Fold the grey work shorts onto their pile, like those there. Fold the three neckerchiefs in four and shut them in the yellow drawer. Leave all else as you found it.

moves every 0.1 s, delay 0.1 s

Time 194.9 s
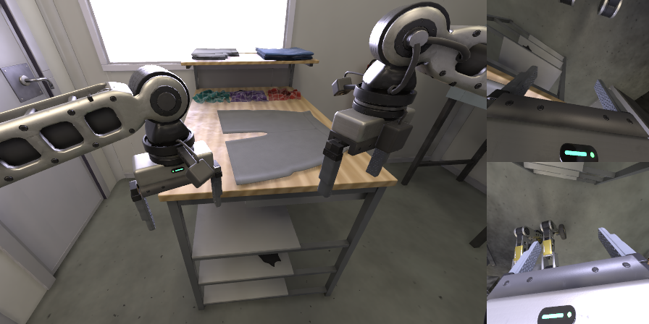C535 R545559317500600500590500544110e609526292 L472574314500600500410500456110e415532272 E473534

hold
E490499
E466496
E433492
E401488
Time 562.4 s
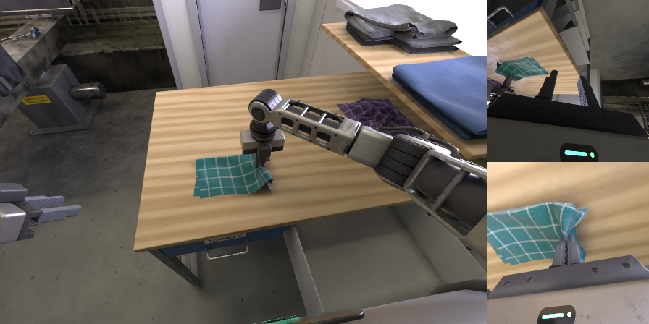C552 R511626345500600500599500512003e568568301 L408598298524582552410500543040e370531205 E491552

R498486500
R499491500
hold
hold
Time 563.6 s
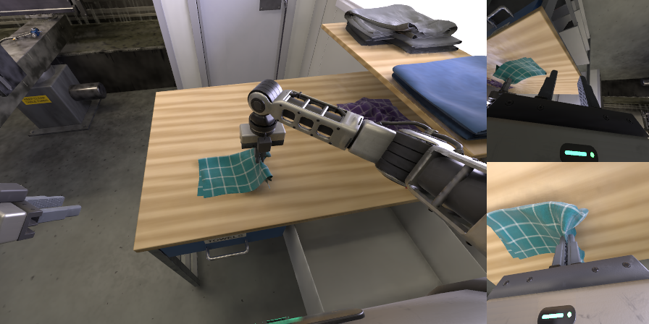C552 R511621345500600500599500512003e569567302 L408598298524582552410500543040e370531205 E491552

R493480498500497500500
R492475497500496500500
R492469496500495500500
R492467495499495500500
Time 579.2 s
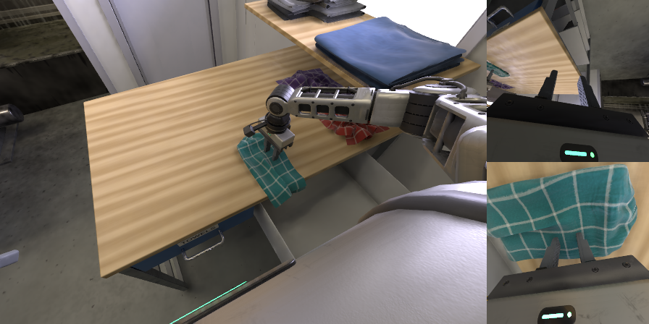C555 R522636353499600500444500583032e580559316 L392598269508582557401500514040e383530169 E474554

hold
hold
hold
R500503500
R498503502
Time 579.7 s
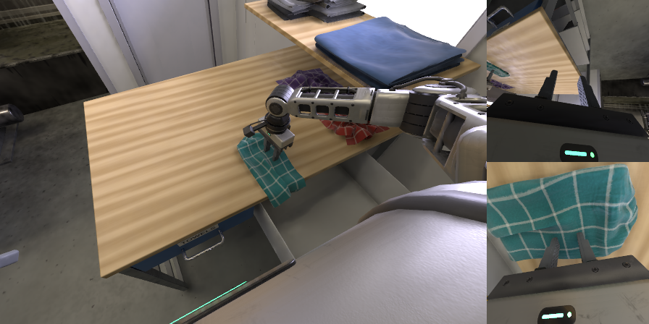C555 R522636353500600501444499583035e580559316 L392598269508582557401500514040e383530169 E474554

R496503506
R493503511
R490503514
R489503515
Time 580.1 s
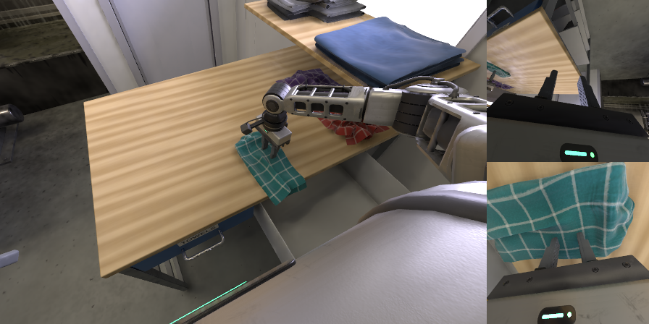C555 R519636357500600500445500583035e576559317 L392598269508582557401500514040e383530169 E474554

R489503516
R489503516
R489503516
R489503516
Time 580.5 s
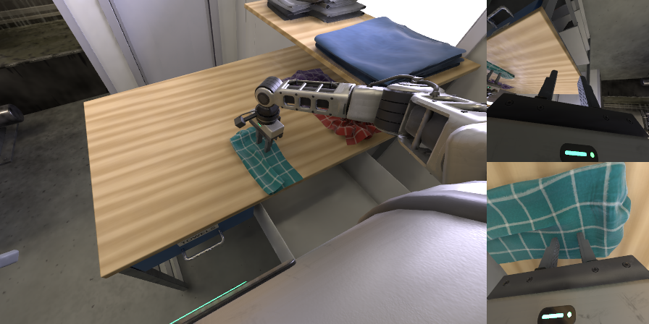C555 R515636363500600500445500583035e568560320 L392598269508582557401500514040e383530169 E474554

R489503516
R491503513
R493503509
hold
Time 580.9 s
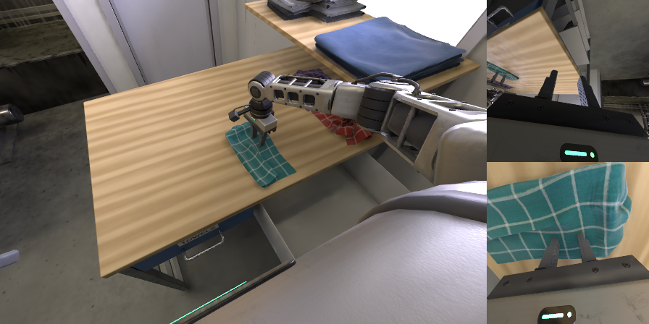C555 R511636368500600500445500583035e563561321 L392598269508582557401500514040e383530169 E474554

R498503502
hold
R500503500
R500502500
R500497500
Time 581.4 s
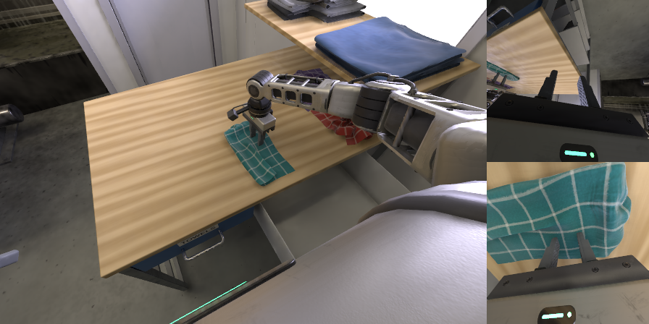C555 R511636369500600500444500583035e561561322 L392598269508582557401500514040e383530169 E474554

R501490499
R501482499
R502478497499502502500
R504479493498506505500
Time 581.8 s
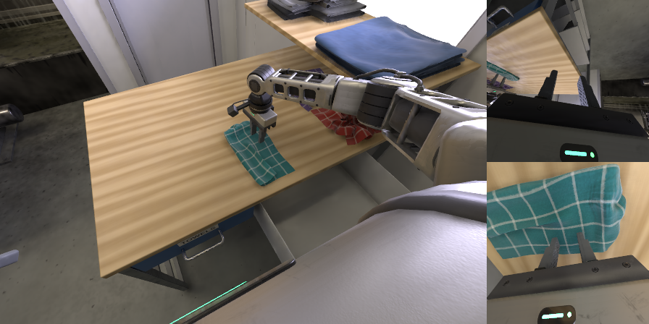C555 R511630368499600500445500584035e564558322 L392598269508582557401500514040e383530169 E474554

R509482488497511508500e528492495
R515485483496514510500e537492490
R520486480496515510500e542492485
R523488476495515510500e543491481
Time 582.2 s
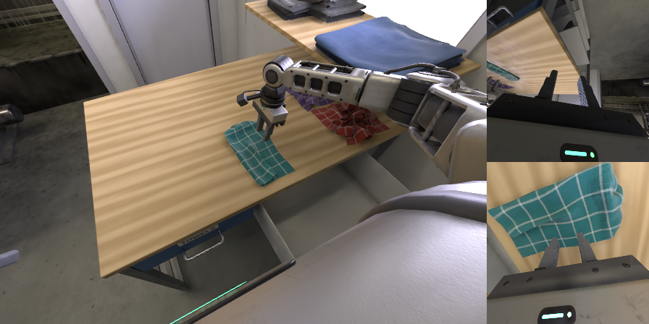C555 R516624363488599497460498591035e575556319 L392598269508582557401500514040e383530169 E474554

R524490475495514511500
R525493476496514511500
R524495477496514510500
R520497480497514510500
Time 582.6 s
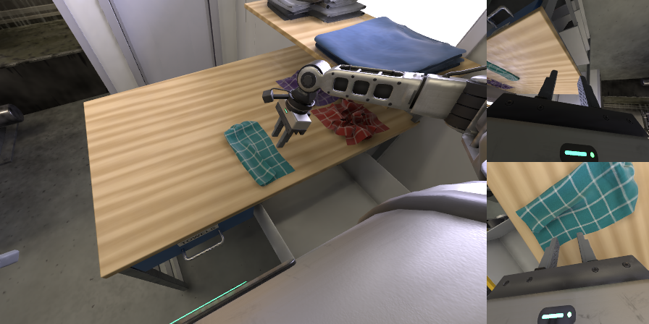C555 R526620352472596496480498598035e593551310 L392598269508582557401500514040e383530169 E474554

R517499482499515510500
R516500484500515509500
R515501485500515509500
R514502486500515510500
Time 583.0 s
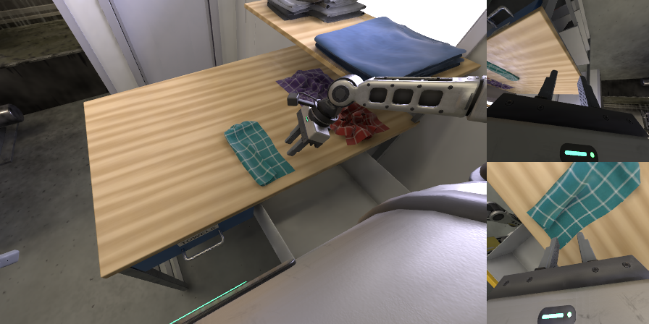C555 R533619345458591503503498600035e605543300 L392598269508582557401500514040e383530169 E474554

R514503487501515509500
R512504489501513508500
R509504491500511508500
R507504493500509506500
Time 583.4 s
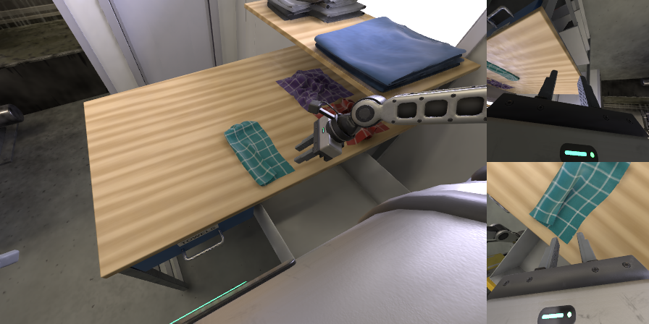C555 R539621339448585513523499597035e611534293 L392598269508582557401500514040e383530169 E474554

R505504496501506504500
R502502498500503502500
hold
R500500500
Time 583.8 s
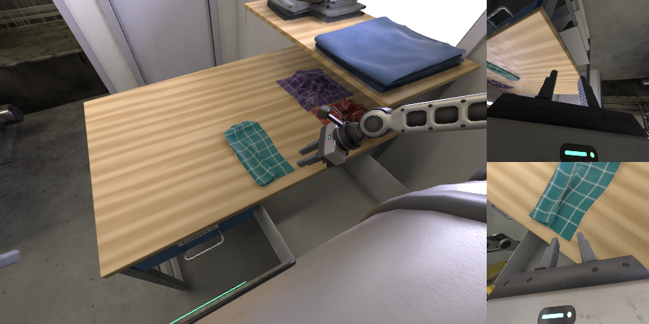C555 R540622338445582518531500595035e613531291 L392598269508582557401500514040e383530169 E474554

hold
R499501500
R495504503
R490507506
R485512508
